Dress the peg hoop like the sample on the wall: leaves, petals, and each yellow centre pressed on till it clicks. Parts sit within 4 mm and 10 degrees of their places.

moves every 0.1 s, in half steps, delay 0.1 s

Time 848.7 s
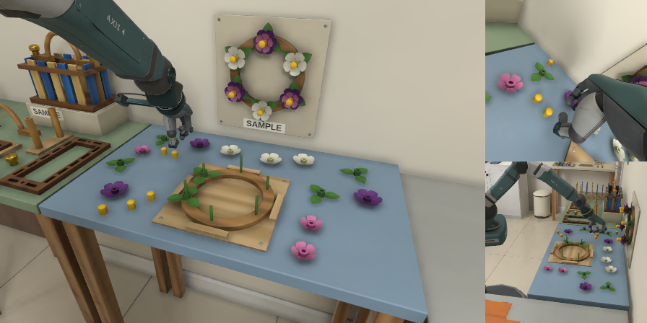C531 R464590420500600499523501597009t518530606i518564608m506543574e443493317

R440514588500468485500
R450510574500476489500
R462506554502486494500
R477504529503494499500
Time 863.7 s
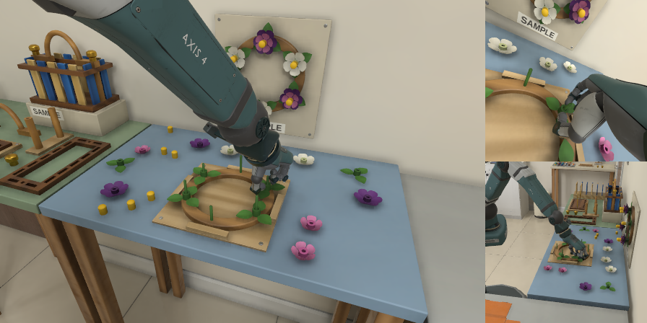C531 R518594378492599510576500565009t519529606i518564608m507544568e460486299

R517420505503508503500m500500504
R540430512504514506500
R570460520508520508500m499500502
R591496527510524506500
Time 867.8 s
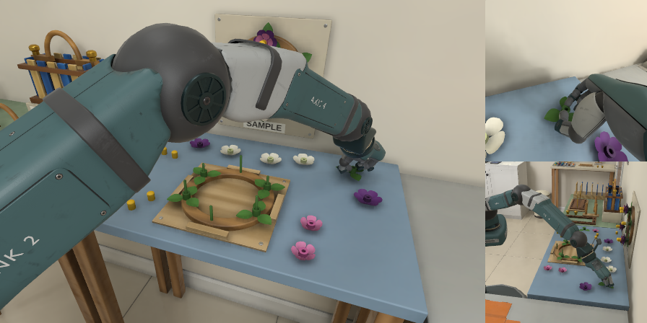C531 R568596398490593536596500527004t518533606i518560608m506544567e485516313

R398466485500490500500
R395466487499490502500
R395468487499490502500
R392468488499488502500
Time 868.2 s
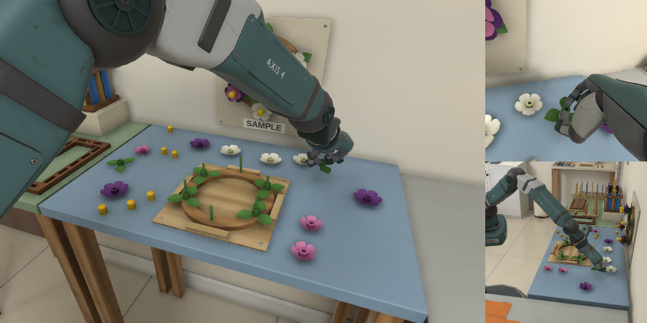C531 R547589394488593536594499533003t518533606i518560608m506544567e473499307

R392470488497488501500
R392474488497486501500
R392478488499486502500
R396484489499488502500
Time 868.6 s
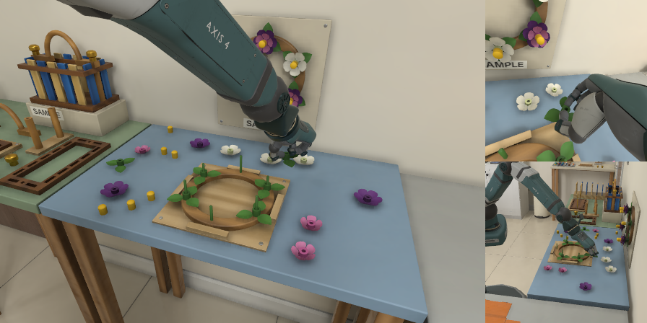C531 R525583391485593534591499541003t518533606i518560608m506544567e461488301

R402490490499488502500
R425496493499490502500
R450498496500492500500
R474500500
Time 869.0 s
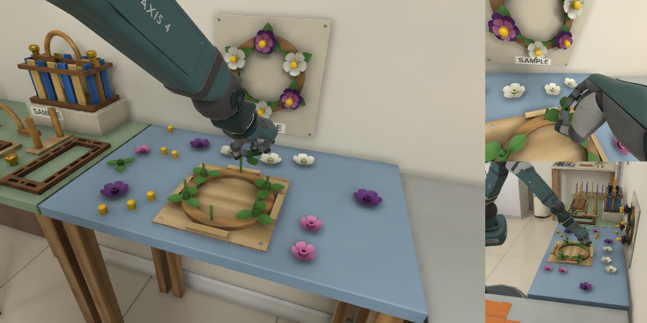C531 R506581388482593533587500549003t518533606i518560608m506544567e452482295

R490500502
hold
hold
R500502522499498502500
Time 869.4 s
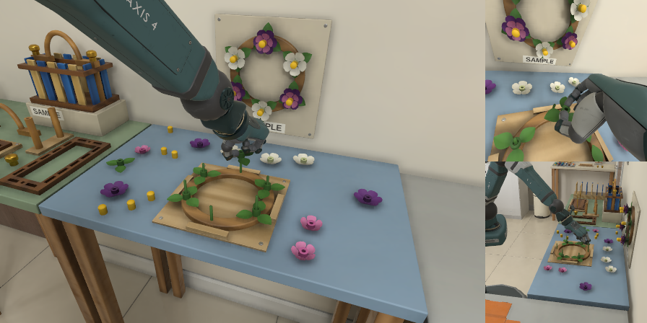C531 R503581388481593533586499550003t518533606i518560608m506544567e451481294

R503504540499496502500
R504512538500496500500
R502516522
R498520510500498500500
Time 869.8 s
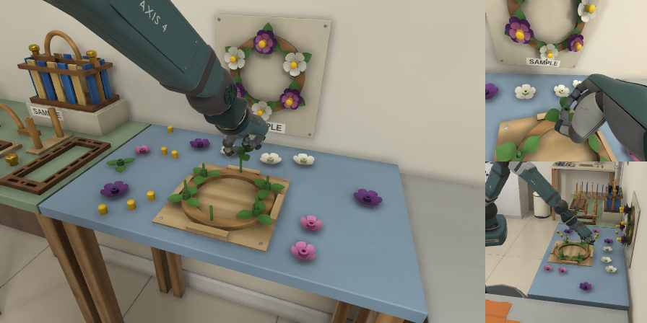C531 R503582394480593532585500552003t518533606i518560608m506544567e452483298

R498524504498498499500
R500526500492488494500
R500524500484478487500
R499522502480472485500
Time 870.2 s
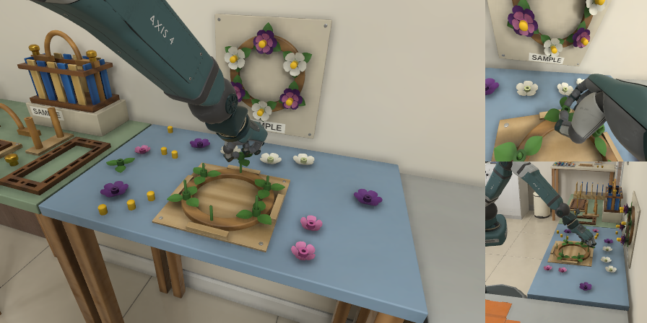C531 R503587395481594529583500555003t518533606i518560608m506544567e454485301

R499522502481470483500
R500522500483470484500
R500522500483470484500
R499518502486474486500
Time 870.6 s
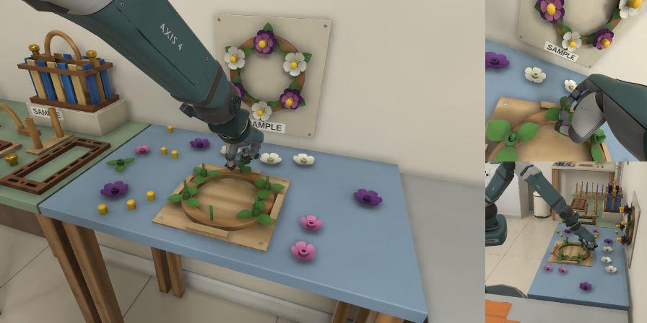C531 R503592394488598512570500572003t518533606i518560608m506544567e455488304

R499516502492480488500
R500510500496490494500
R500504500
hold
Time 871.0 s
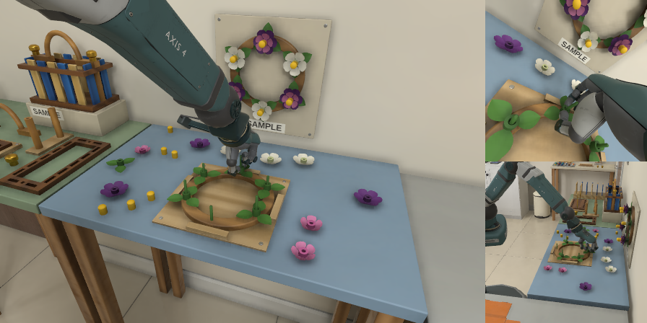C531 R504595394495600504559500581003t518533606i518560608m506544567e456489306

R500502500500500500500
Rt500501500m500500499
Ri500499500
Rt500499500i500501500m500500501
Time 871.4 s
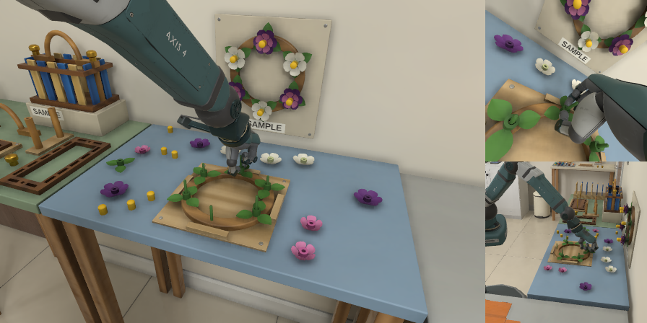C531 R504595394495600504558500581003t518533606i518560608m506544567e456489307

Rt500496501i500503500m500500501
hold
Rt500498500
R500494500i500502500m500500502
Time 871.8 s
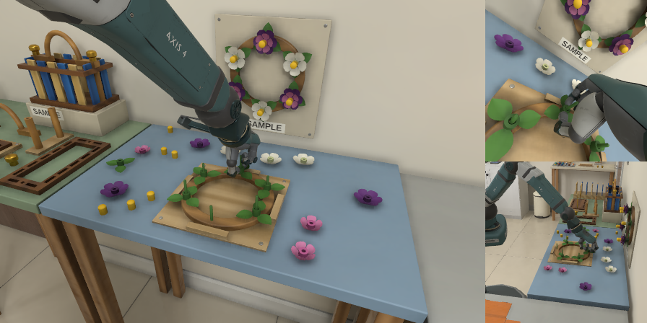C531 R504595394495600504559500581008t518530607i518562608m506544567e456489307

R500474500m500500504
R500454500m500500505
R496448500500498500500m500500504
R484458502500496500500m500500503
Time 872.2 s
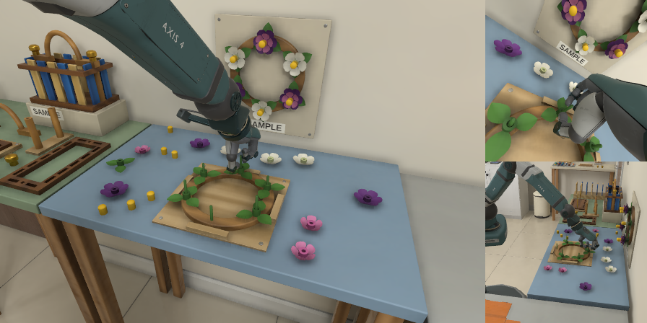C531 R504590394495600504559500581009t518530606i518564608m506543571e455488305

R452478510498490499500
R420498516498482499500
R398510522499478497500
R389514523499474497500
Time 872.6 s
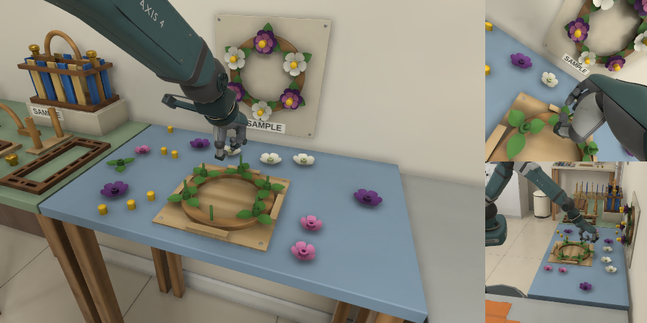C531 R495585396495600503552500585009t518530606i518564608m506543574e451485302

R384516523499474497500
R383518525499474497500
R383518525499474497500
R382516524499472497500
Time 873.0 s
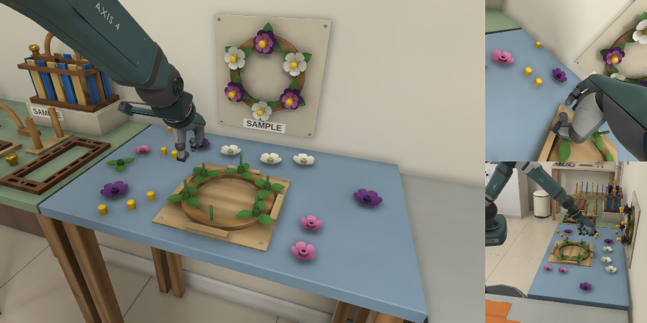C531 R472588400497600501535500593009t518530606i518564608m506543574e444484304

R382514524499472497500
R382514524499474497500
R386512524500476500500
R396512521500478500500
